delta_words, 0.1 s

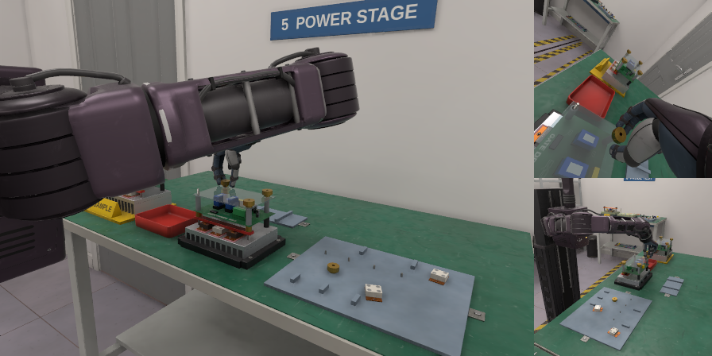R -87 200 768, 1 100 0, -70 1 72, 23, tips 12 22 104, 20 58 105, 5 57 105, -8 35 47, -18 35 43. Base. Camera 324, 1 24 97, 100 -2 0

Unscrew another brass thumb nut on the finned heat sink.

R left 2 up 2 away 1 cw 24 open 1t500500500i500499500m500500500r500500501l500500500 B500500500
